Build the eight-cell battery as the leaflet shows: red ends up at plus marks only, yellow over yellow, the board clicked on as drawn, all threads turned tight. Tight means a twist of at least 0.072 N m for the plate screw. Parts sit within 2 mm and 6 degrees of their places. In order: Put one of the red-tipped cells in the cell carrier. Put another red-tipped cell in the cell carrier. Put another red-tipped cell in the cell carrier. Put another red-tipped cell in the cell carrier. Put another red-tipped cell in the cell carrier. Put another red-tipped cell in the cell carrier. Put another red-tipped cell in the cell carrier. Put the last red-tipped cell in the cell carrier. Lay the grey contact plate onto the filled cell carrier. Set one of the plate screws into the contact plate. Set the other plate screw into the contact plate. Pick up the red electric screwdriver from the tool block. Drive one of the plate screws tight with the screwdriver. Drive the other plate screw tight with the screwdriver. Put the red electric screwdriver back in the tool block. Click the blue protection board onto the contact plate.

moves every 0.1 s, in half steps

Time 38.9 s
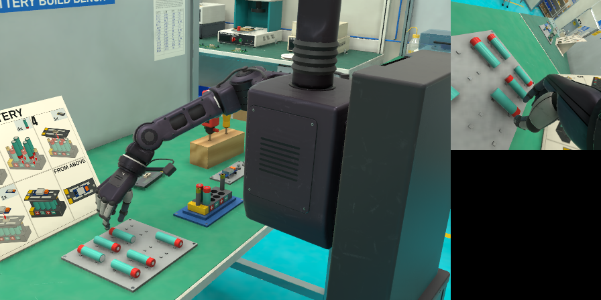C521 R444640500485598509446500416016t512520604i512560605m506537562r491534555l482533550e519571535

R501512498t501502500i501497500m500500499r500500499
R501520498i500497500m500500501r500500501
R501524498i501497499m500500499r500500499
R501522498i500499500m500500501r500500501
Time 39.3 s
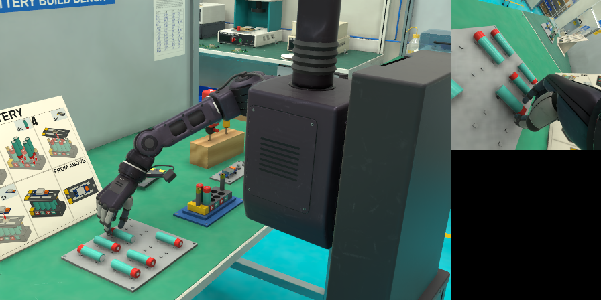C521 R444645500485598509446500416013t513521604i513557605m506537562r491534555l482533550e518574535

R501516498t500501500i500498500m500500499r500500499
Ri500498500m500500499r500500499l501500499
Rt500501500m500500498r500500498l501500498
Rt500500501i500501500m500500501r500500501l500500501
Rt500503500i500497500l500500501
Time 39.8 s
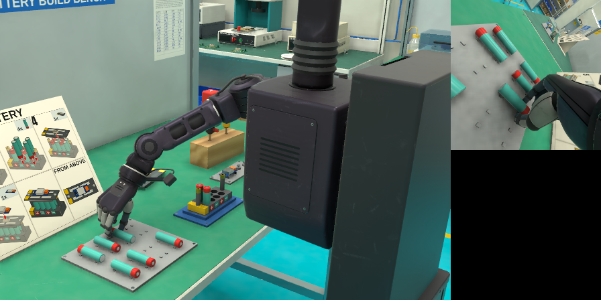C521 R444646500485598509446500416011t513522604i513555605m506537561r491534554l482533549e518575534

Rt500504500
Rt500505500
Rt500504500i500501500
Rt500501500i500499500
Rt500501499i500497499m500500499r500500499l500500499
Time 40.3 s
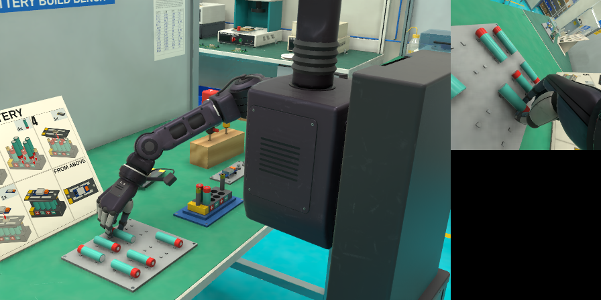C521 R444646500485598509446500416007t513526605i513555605m506537562r491534555l482533550e518575534

R499500496t500501499i500495499m500500498r500500498
Rt500502499l500500498
Ri500497500m500500498r500500498
Ri500498500
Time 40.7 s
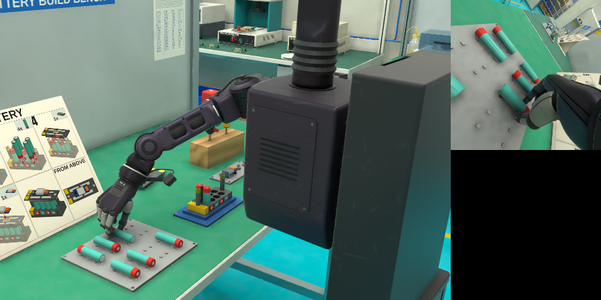C521 R444646500485598509446500416007t513525604i513553605m506537560r492534553l482533548e518575534

Rt500503500
hold
R501492498499500497500
R501484496496500494500
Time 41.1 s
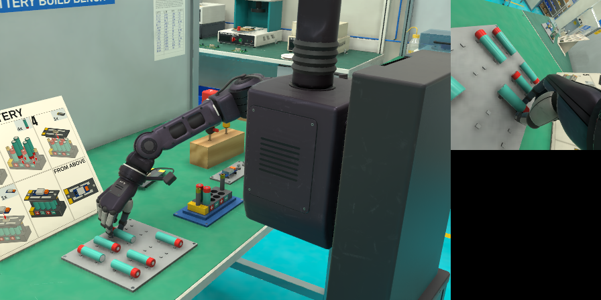C521 R444645500486599508446500416007t513525605i513553605m506537559r492534553l482533548e518575534

R501472496493500489500
R506464496491500484500
R509462492488500479500e489480496
R510464491485500476500
